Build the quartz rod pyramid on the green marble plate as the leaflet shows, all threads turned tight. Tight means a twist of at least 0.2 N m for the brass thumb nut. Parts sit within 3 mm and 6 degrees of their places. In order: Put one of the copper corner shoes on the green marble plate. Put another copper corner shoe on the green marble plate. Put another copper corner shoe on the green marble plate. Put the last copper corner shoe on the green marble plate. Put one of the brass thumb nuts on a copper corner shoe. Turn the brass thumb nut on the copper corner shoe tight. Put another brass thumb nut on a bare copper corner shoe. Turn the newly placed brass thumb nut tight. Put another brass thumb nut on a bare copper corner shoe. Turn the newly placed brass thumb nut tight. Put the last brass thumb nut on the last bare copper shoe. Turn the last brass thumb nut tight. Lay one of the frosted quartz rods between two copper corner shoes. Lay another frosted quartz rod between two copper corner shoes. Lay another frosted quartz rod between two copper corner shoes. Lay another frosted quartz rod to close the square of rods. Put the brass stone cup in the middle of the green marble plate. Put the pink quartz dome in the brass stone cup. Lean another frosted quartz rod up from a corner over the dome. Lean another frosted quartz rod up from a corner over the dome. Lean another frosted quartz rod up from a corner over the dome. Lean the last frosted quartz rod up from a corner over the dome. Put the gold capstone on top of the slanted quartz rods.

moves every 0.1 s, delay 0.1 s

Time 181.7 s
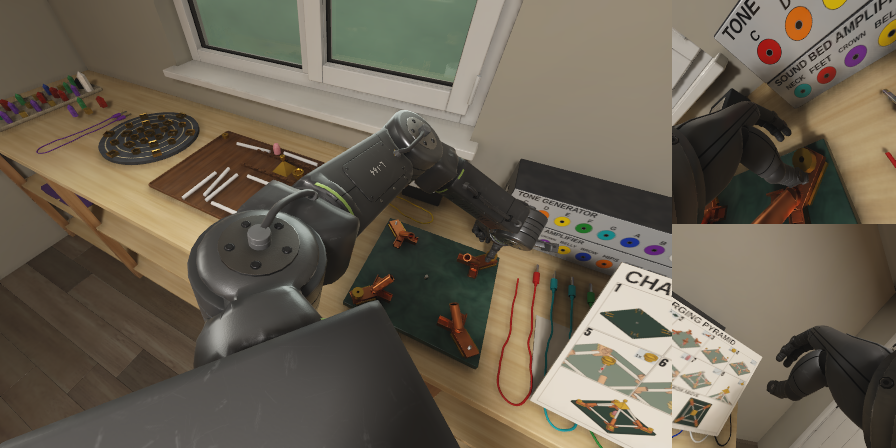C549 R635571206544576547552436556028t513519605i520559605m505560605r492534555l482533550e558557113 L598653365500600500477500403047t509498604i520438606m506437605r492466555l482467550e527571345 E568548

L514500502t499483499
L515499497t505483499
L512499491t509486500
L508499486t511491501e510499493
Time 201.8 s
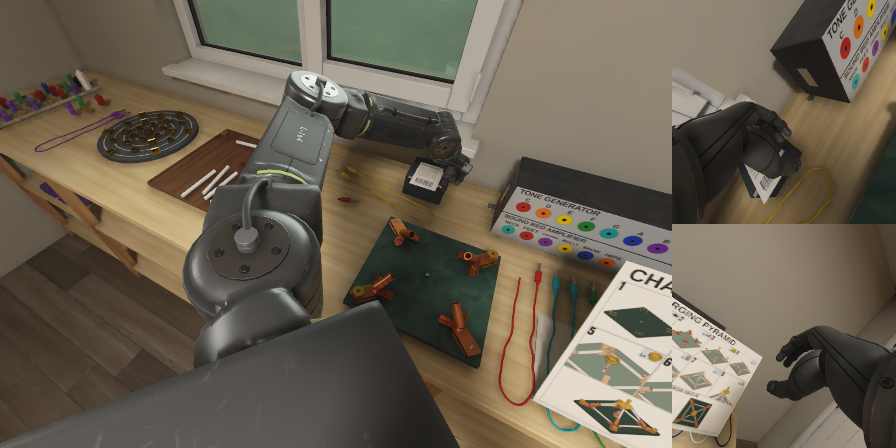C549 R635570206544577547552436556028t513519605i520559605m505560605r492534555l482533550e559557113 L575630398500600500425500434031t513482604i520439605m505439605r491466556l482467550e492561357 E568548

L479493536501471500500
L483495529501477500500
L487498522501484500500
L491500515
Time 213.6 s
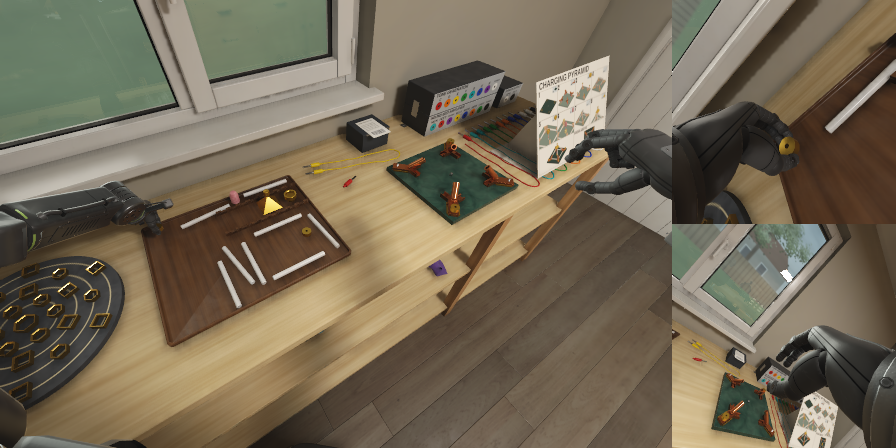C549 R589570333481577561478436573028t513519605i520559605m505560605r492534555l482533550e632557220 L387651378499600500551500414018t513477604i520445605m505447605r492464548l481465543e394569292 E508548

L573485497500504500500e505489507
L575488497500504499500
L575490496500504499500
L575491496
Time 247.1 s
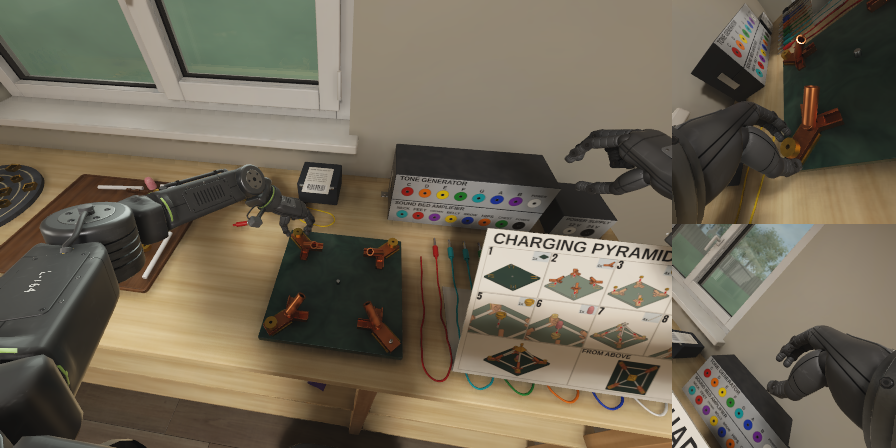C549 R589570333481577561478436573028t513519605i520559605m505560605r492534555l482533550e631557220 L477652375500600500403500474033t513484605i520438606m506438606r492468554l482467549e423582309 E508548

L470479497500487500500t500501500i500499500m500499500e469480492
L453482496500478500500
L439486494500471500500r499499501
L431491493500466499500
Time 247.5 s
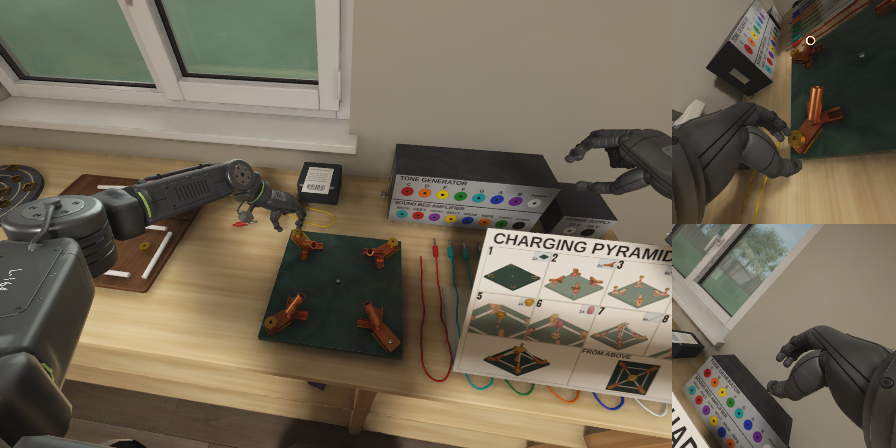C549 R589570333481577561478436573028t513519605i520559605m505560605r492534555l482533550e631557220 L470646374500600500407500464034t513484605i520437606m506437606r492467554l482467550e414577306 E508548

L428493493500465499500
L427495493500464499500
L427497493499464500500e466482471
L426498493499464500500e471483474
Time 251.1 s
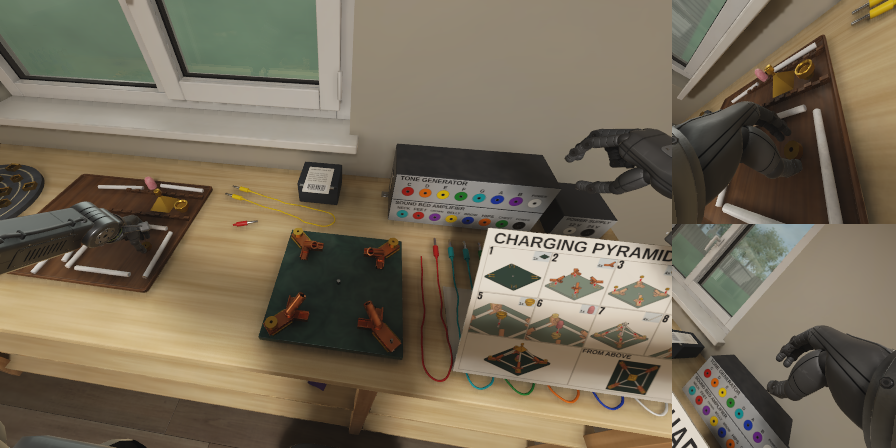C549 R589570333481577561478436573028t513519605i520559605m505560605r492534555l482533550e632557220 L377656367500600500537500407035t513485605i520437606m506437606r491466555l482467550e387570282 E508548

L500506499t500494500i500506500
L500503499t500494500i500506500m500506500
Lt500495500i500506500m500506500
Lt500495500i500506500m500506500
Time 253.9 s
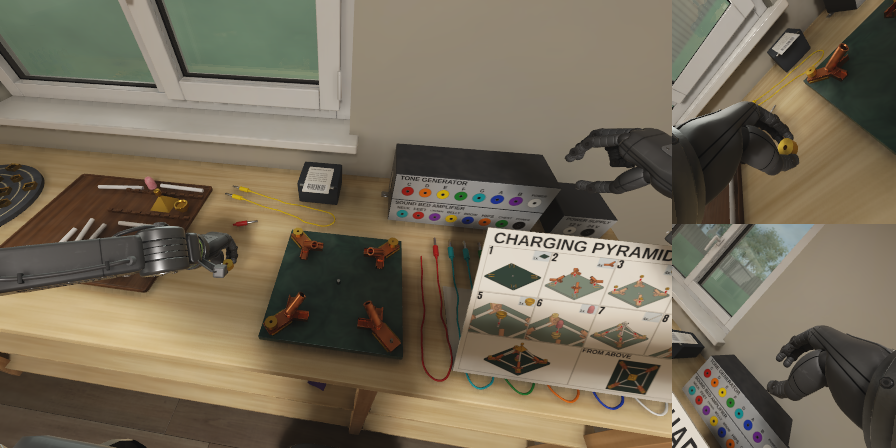C549 R589570333481577561478436573028t513519605i520559605m505560605r492534555l482533550e632557221 L445640339499600501480501402018t512477604i520447605m506445606r492464547l481465543e382566276 E508548

L572492469500519500500e523506535
L571492469500518500500
L571492469500518499500
L571492469500518499500
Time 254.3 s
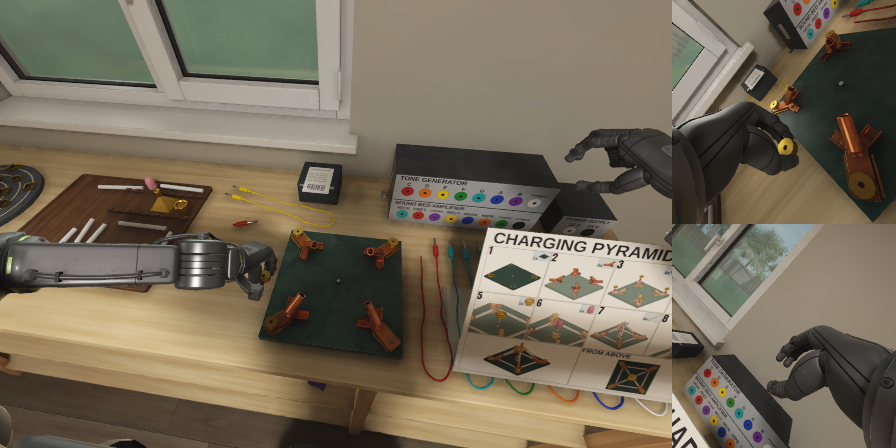C549 R589570333481577561478436573028t513519605i520559605m505560605r492534555l482533550e631557221 L467637330499600501462501408018t512477604i520447605m506445606r492464547l481465543e389567286 E508548

L571493469499518499500e545510542
L572494469499518499500e550510542
L572495469500518500500e555508542
L571496469500518500500
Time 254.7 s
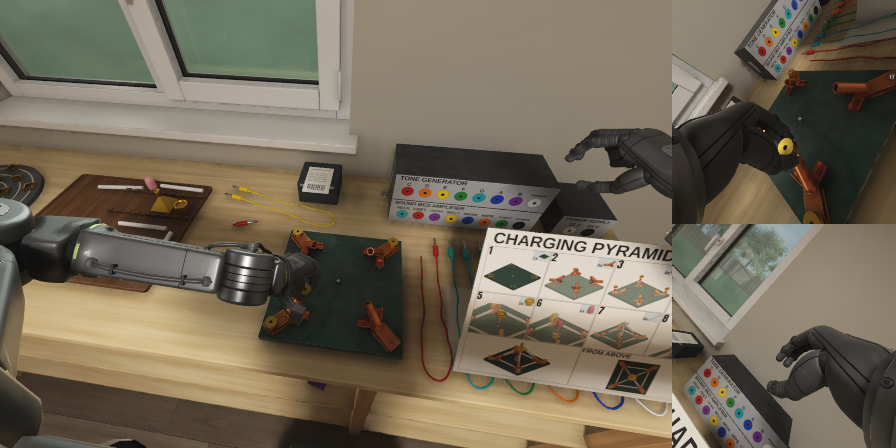C549 R589570333481577561478436573028t513519605i520559605m505560605r492534555l482533550e631557221 L490635321500600501445500417018t512477604i520447605m506445606r492464547l481465543e401571299 E508548

L571497469500518500500
L571498469500518499500e565509529
L571500468500518499500
L568505470500517499500
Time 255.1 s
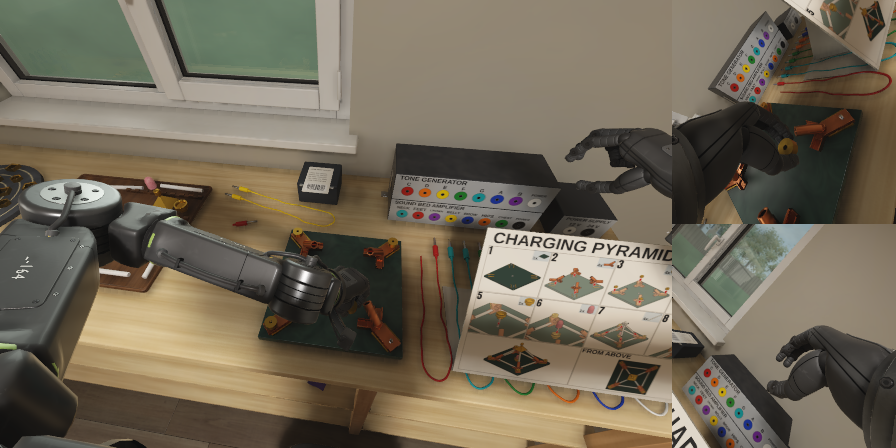C549 R589570333481577561478436573028t513519605i520559605m505560605r492534555l482533550e631557220 L512635312500600501430500429018t512477604i520447605m506445606r492464547l481465543e420574310 E508548

L555516475500513499500
L539527482
L521533490e524523497
L508533495
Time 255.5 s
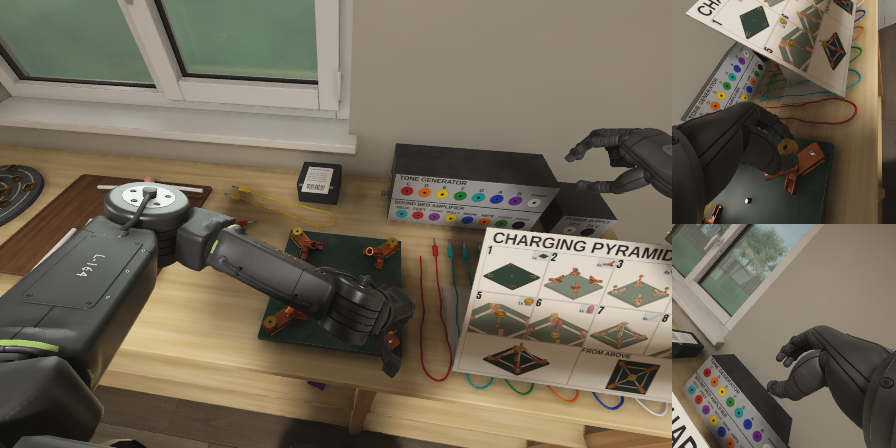C549 R589570333481577561478436573028t513519605i520559605m505560605r492534555l482533550e631557221 L529640305500600501421500439018t512477604i520447605m506445606r492464547l481465543e438579315 E508548

L502527498
L499519499
L499511499t502489498i500504499m500506498
hold
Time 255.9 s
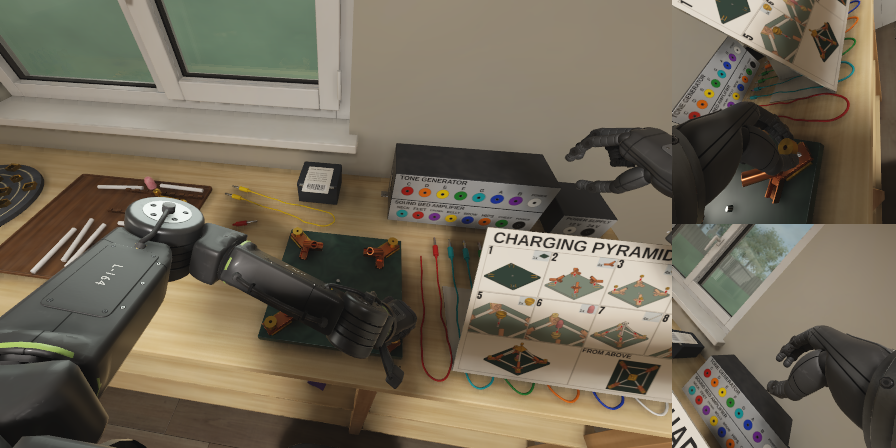C549 R589570333481577561478436573028t513519605i520559605m505560605r492534555l482533550e631557221 L530648304500600501421501439018t512477604i520447605m506445606r492464547l481465543e442584313 E508548

hold
Lt502489497m499506498
hold
hold
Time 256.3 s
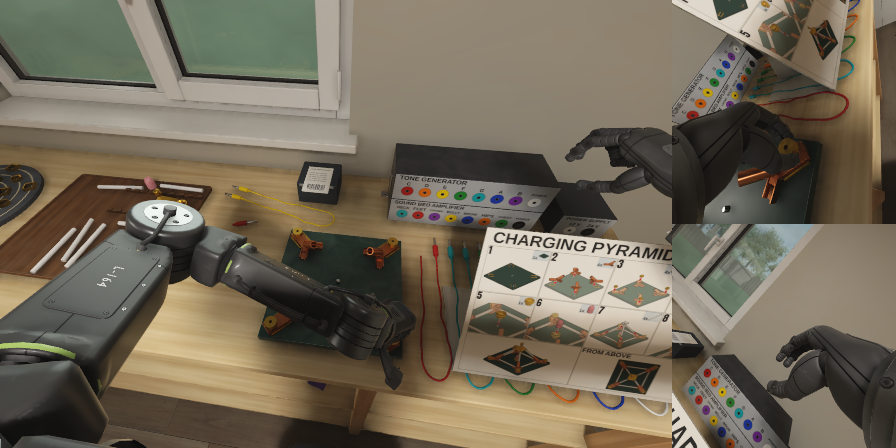C549 R589570333481577561478436573028t513519605i520559605m505560605r492534555l482533550e631557221 L530649304500600501421501439018t513477605i520447606m505445606r492464547l481465543e442585313 E508548

hold
hold
L498499499
hold
hold
L498500500
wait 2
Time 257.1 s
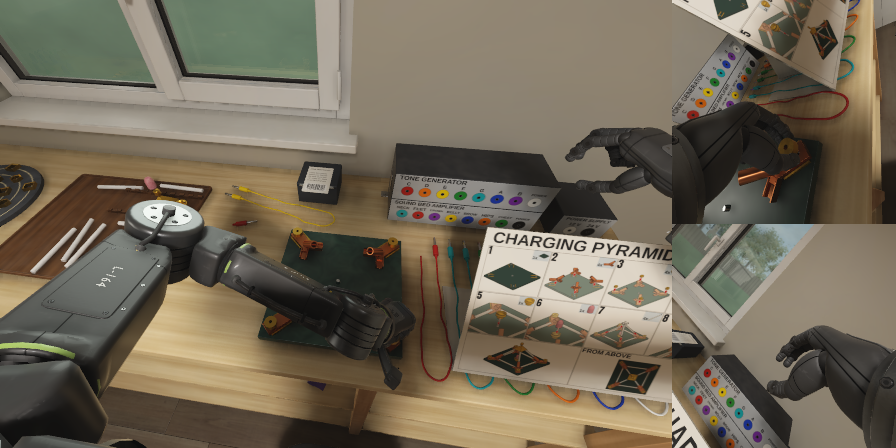C549 R589570333481577561478436573028t513519605i520559605m505560605r492534555l482533550e631557221 L530649304500600501421501439018t513477605i520447606m505445606r492464547l481465543e441585313 E508548

L499499499t500489497i499505498
L499499499
hold
L498500500499500501500
L498502500
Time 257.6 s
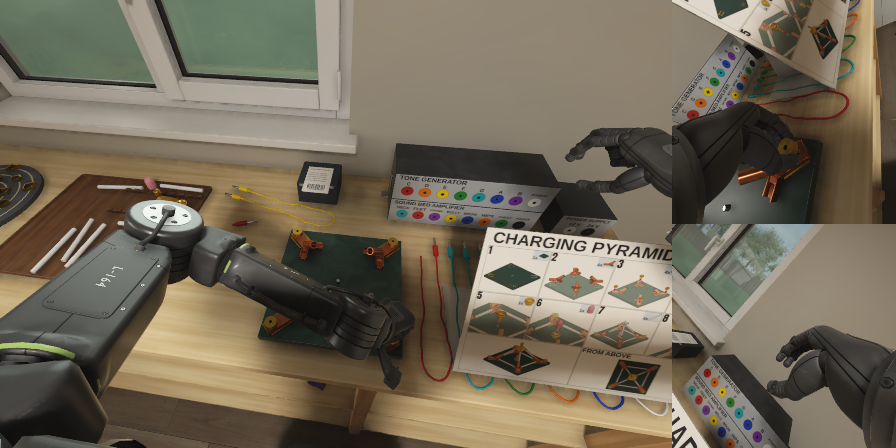C549 R589570333481577561478436573028t513519605i520559605m505560605r492534555l482533550e631557221 L530649304500600501421501439018t513477605i520447605m505445606r492464547l481465543e441585313 E508548

L498503500
L499504500
L499505500
L499505499
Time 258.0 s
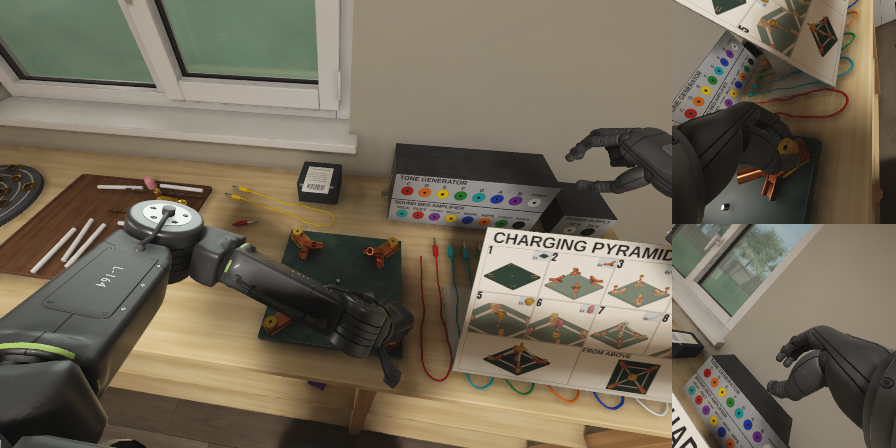C549 R589570333481577561478436573028t513519605i520559605m505560605r492534555l482533550e631557221 L530650304499600500421499439018t513477605i520447605m505445606r492464547l481465543e441585313 E508548

L499504499
L499503499
hold
hold
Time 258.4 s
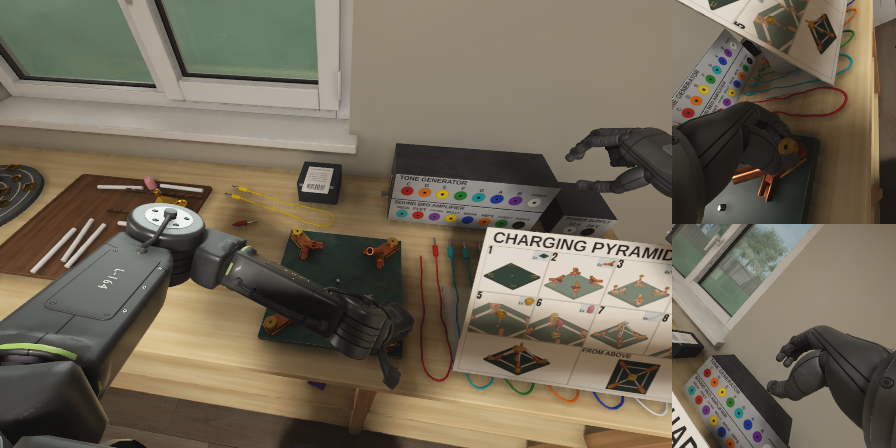C549 R589570333481577561478436573028t513519605i520559605m505560605r492534555l482533550e631557221 L530651304499600500421500439018t513477605i520447605m505446606r492464547l481465543e441586312 E508548

Lt500492498i499504499m500504498
L499499500t500497500i500501500m500501500
Lt500501500i500499500m500499500
Lt500501500i500499500m500499500
Lt500502500i500498500m500498500
Lt500502500i500497500m500497500
Lt500505500i500494500m500494500r500501501l500501501
Lt500505500i500494500m500494500l500500502
Lr500502505l500501503
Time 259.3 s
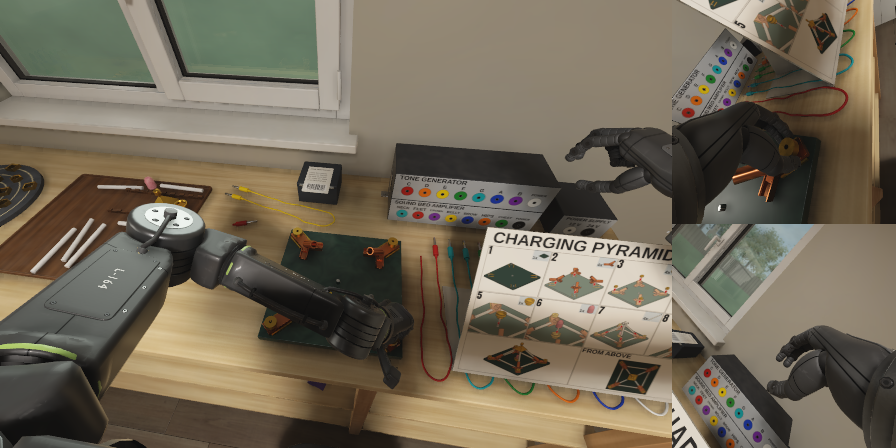C549 R589570333481577561478436573028t513519605i520559605m505560605r492534555l482533550e631557221 L530651304499600500421499439026t513481605i521443605m505442606r492464547l481465543e441586312 E508548

Lt500501500r500501504l501502505
L499500500i499499500l501501503
L502500507r500500505l500500502
L504500514l500500501
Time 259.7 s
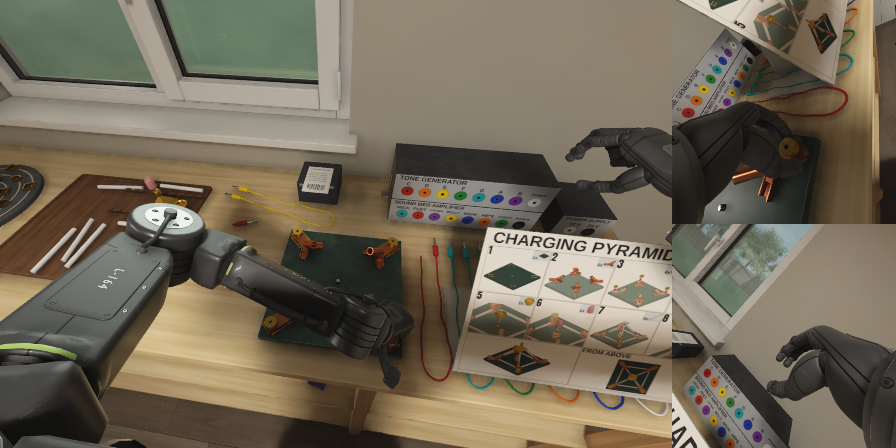C549 R589570333481577561478436573028t513519605i520559605m505560605r492534555l482533550e631557221 L530651304499600500421499439034t513484605i520438605m505437606r492466551l482467547e441586312 E508548

L506499518r500501503
L507499517r500500501l500500501e507493503
L510499513t500497499l500500501e510494503
L513499508t500494499l501501502
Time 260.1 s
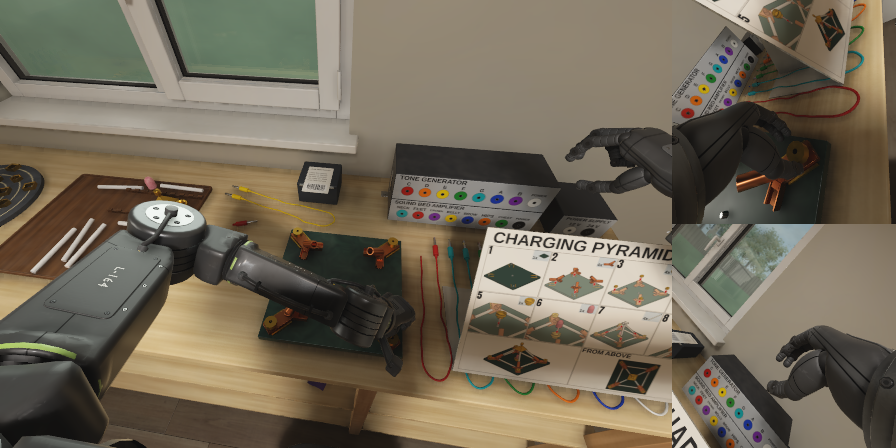C549 R589570333481576562478436573028t513519605i520559605m505560605r492534555l482533550e631557221 L531652309499600500421499439039t513489605i520438605m505437606r492466555l482467548e442585313 E508548

L515499502t501491499
L515499496t504490499
L512499490t507490499
L509499485t510491500
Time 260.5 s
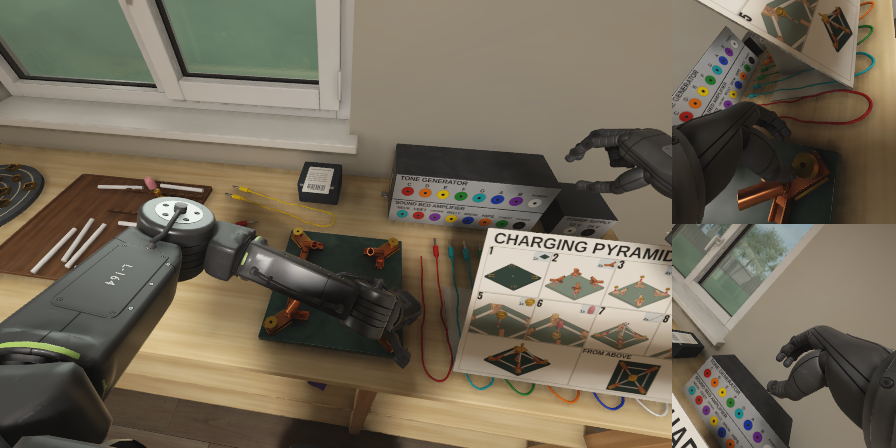C549 R589570333481577561478436573028t513519605i520559605m505560605r492534555l482533550e631557220 L535652311499600500420499439037t505487604i520438605m505437606r492466555l482467550e446585313 E508548

L503500482t512495500
L497500481t511502501
L490501485t508507502
L486501490t504510502
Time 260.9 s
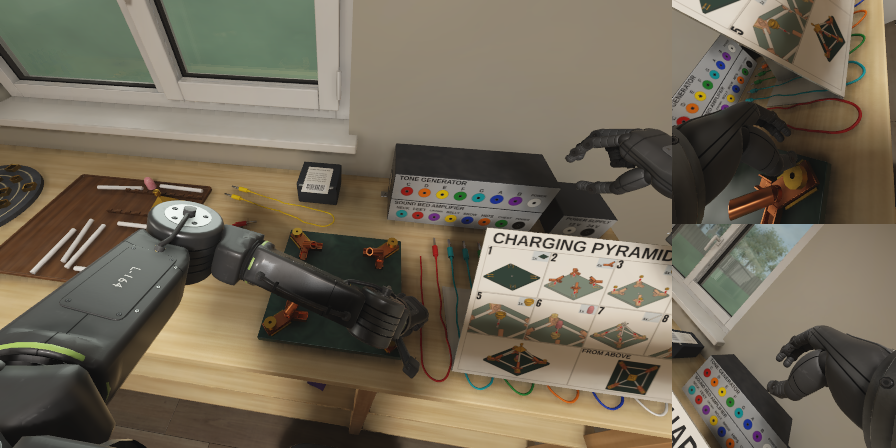C549 R589570333481576562478436573028t513519605i520559605m505560605r492534555l482533550e631557220 L537651307499600500420499439023t514473602i520438605m505437606r492466555l482468550e448586313 E508548

L484501497t501511502
L484501502t498512502
L487500507t496510501e489495501
L490500511t495508501e492493502
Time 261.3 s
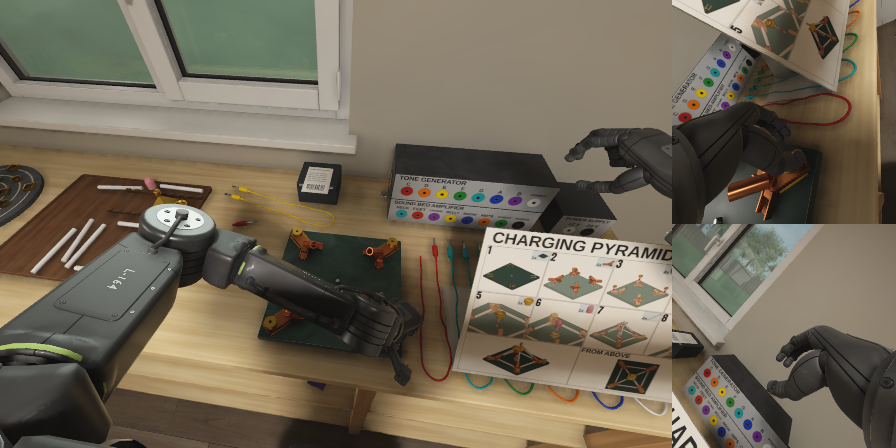C549 R589570333481576562478436573028t513519605i520559605m505560605r492534555l482533550e631557221 L533652305500600500421500439031t522481604i520438605m505437606r492466555l482468550e444587313 E508548

L496500514t494505500e497492503
L501500515t492501500
L507500512t491497500
L511500508t491492500
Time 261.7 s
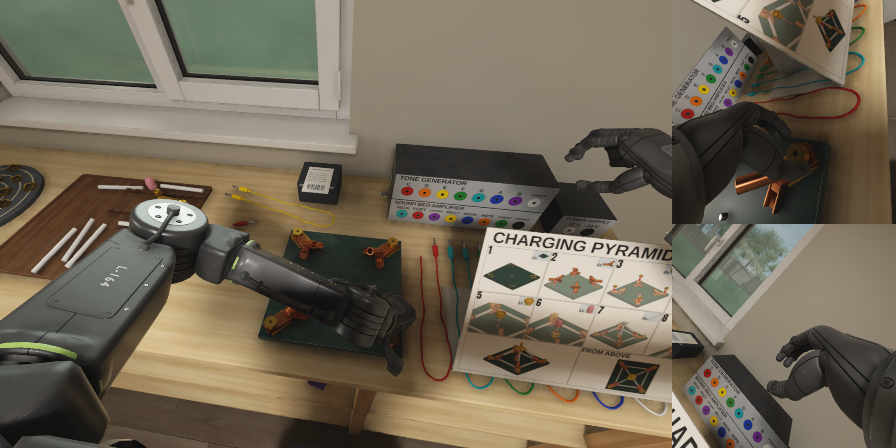C549 R589570333481576562478436573028t513519605i520559605m505560605r492534555l482533550e631557221 L532652309499600500421499439043t519494605i520438605m505437606r492466555l482468550e443585313 E508548

L514499502t493488500
L514499497t497486499
L512499491t502485499
L509499486t507487500
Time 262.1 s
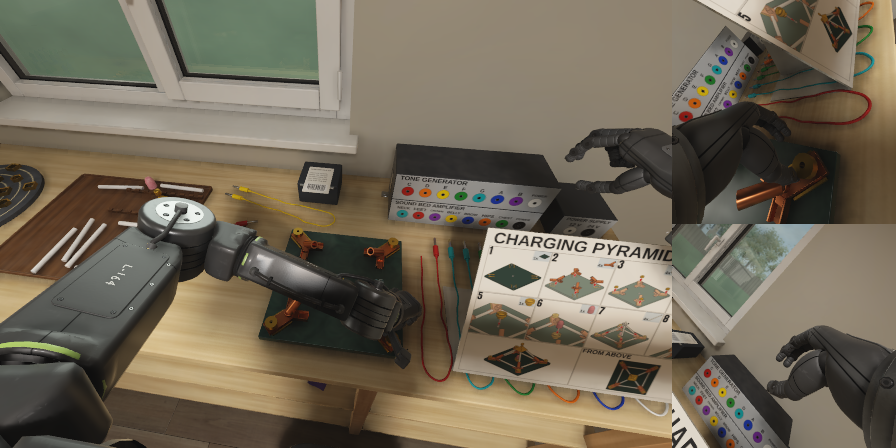C549 R589570333481577561478436573028t513519605i520559605m505560605r492534555l482533550e631557220 L535652311499600500421499439040t504491604i520438605m505437606r492466555l482468550e446585313 E508548

L503499483t510490500
L498500482t511496501
L491501485t511503501
L486501489t510509502
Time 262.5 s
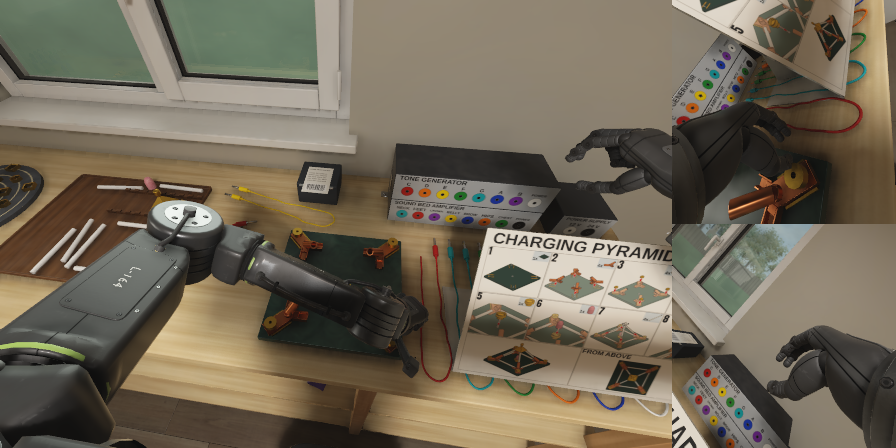C549 R589570333481577561478436573028t513519605i520559605m505560605r492534555l482533550e631557220 L537651307499600500420499439021t508471602i520438605m505437606r492466555l482468550e448586313 E508548

L483501495t507513503
L483501501t503517503e488497500
L485501507t497518503e488495501
L490501512t496516502e492493502
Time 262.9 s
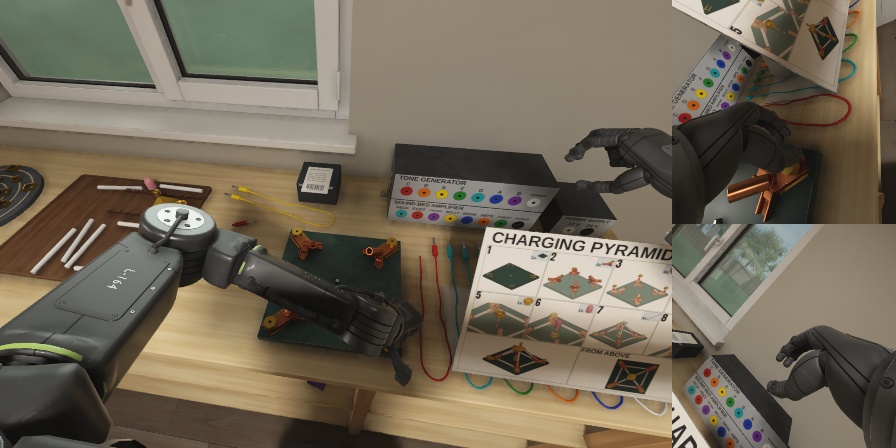C549 R589570333481576562478436573028t513519605i520559605m505560605r492534555l482533550e631557221 L533652306500600500421500439025t522475603i520438605m505437606r492466555l482468550e444587313 E508548

L495501515t491511501
L501500515t490504500
L507500511t490499500
L511499507t493494499
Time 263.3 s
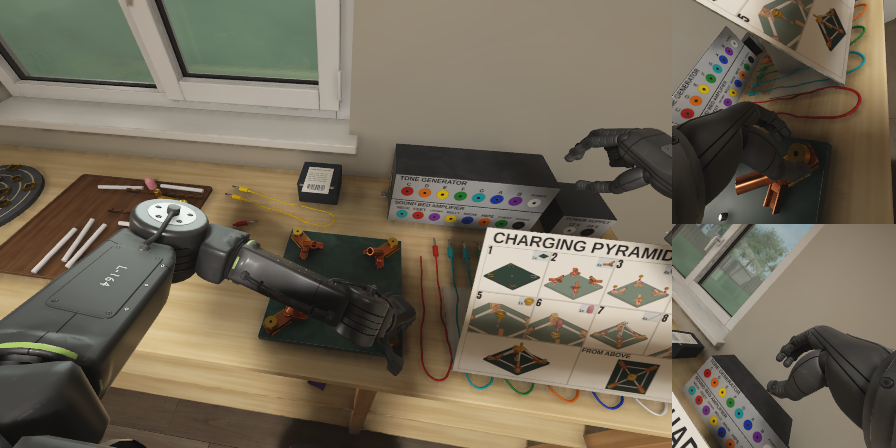C549 R589570333481577562478436573028t513519605i520559605m505560605r492534555l482533550e631557221 L532652309499600500421499439044t517495605i520438605m505437606r492466555l482468550e443585313 E508548

L513499501t496492499
L513499496t499488500
L512499491t503486500
L509499486t507486500
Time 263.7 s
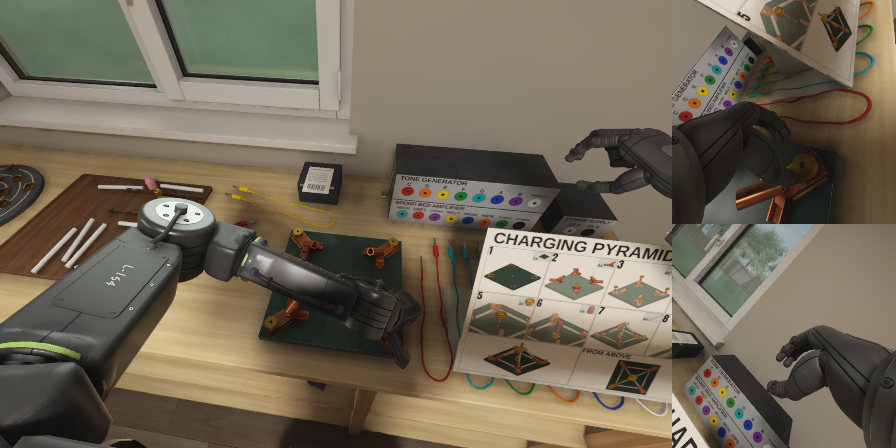C549 R589570333481577561478436573028t513519605i520559605m505560605r492534555l482533550e631557220 L535652311499600500421499439044t504494604i520438605m505437606r492466555l482468550e446585313 E508548

L504499483t512487500
L499500481t515490501
L493500483
L487501487t514506503e491501499
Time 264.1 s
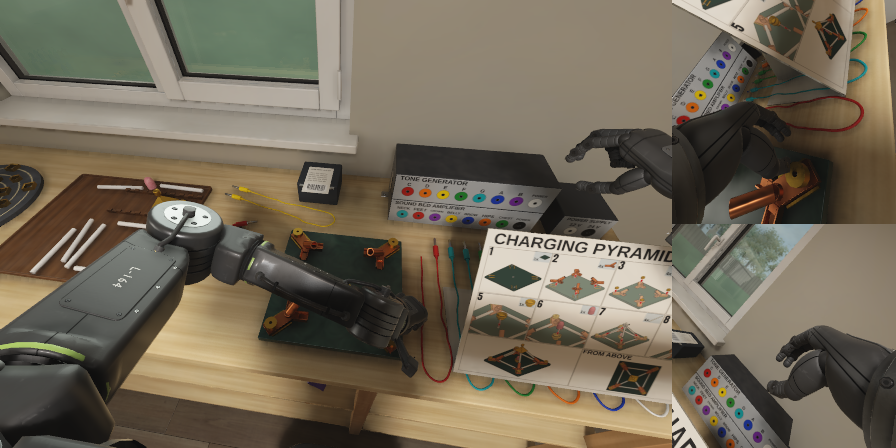C549 R589570333481577561478436573028t513519605i520559605m505560605r492534555l482533550e631557220 L537652307499600500420500440022t505472601i520438605m505437606r492466555l482468550e448586312 E508548

L483501495t510512503
L483502501t506514502
L487501503t500515502
Lt498514501
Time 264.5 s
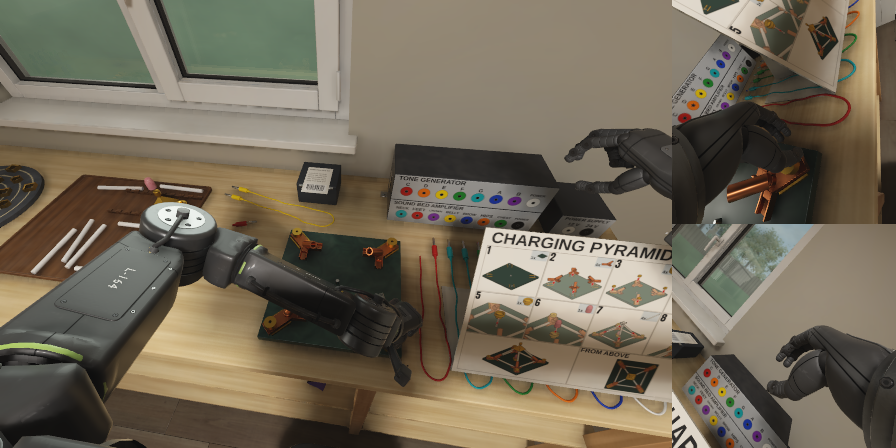C549 R589570333481576562478436573028t513519605i520559605m505560605r492534555l482533550e631557221 L533652306500600500421500439025t522475603i520438605m505437606r492466555l482468550e445586313 E508548

Lt496511501
Lt495507500
Lt492500500
Lt492495500
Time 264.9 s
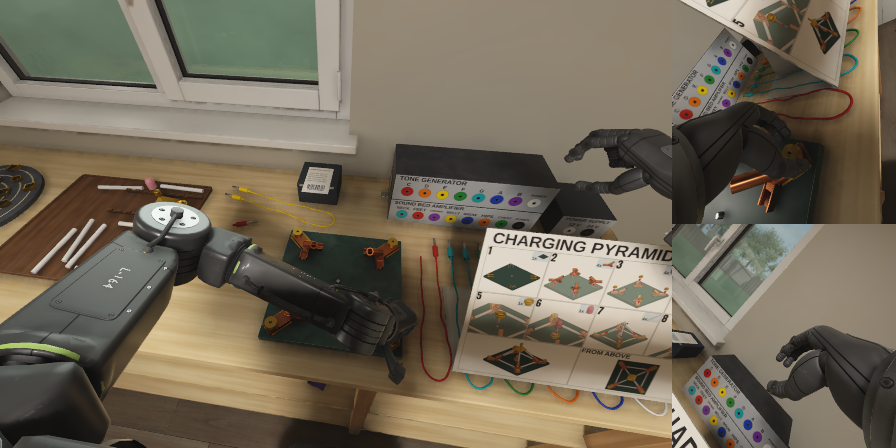C549 R589570333481577561478436573028t513519605i520559605m505560605r492534555l482533550e631557221 L532652306500600500421499439039t520490605i520438605m505437606r492466555l482468550e443586313 E508548

L498500500t494494500
L497500504t497495500
L497500509t498495500
L500500513t497494499
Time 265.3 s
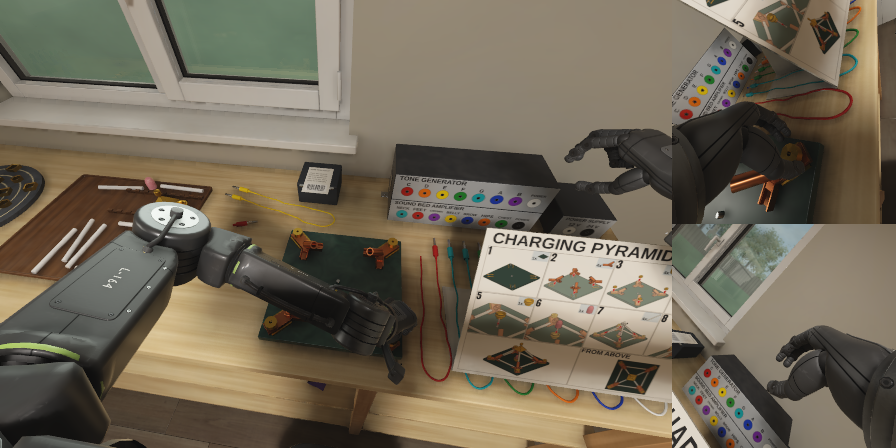C549 R589570333481576562478436573028t513519605i520559605m505560605r492534555l482533550e631557221 L532652306499600500421499439037t515488605i520438605m505437606r492466555l482468550e443586313 E508548

L503500514
L508500512t497491499
L512500508t499490499
L515499502t501489499
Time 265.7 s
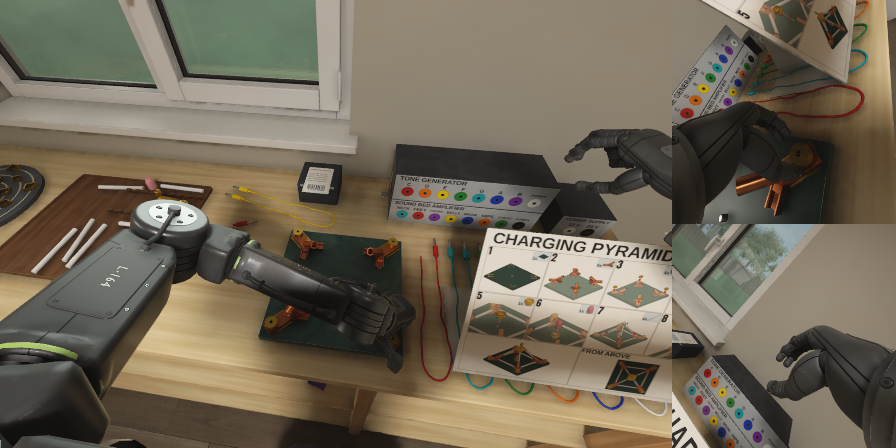C549 R589570333481577561478436573028t513519605i520559605m505560605r492534555l482533550e631557221 L532653310499600500421499439039t510489604i520438605m505437606r492466555l482468550e444585313 E508548

L514499496t504490499
L512499490t506492500
L508499485t508496500e510503500
L502500483t508500501e506503499
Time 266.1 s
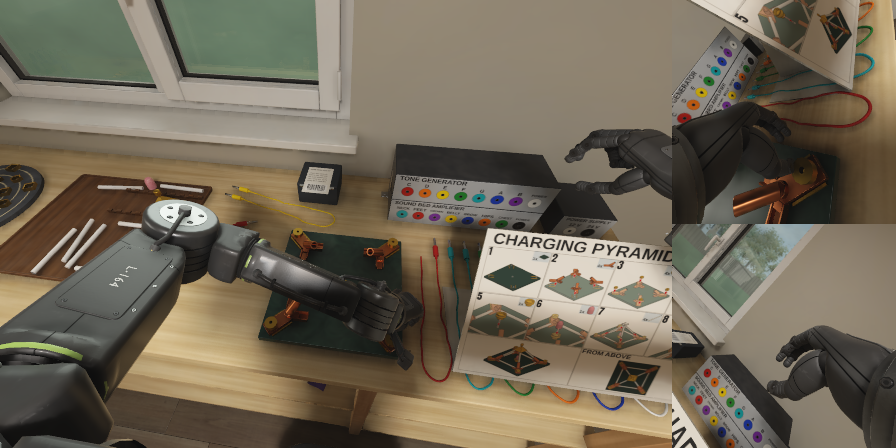C549 R589570333481577561478436573028t513519605i520559605m505560605r492534555l482533550e631557220 L536653310499600500420499439027t507478603i520438605m505437606r492466555l482468550e447586313 E508548

L497500483t508505501
L491500486t507509502
L486501490t504512502
L484501496t501513502
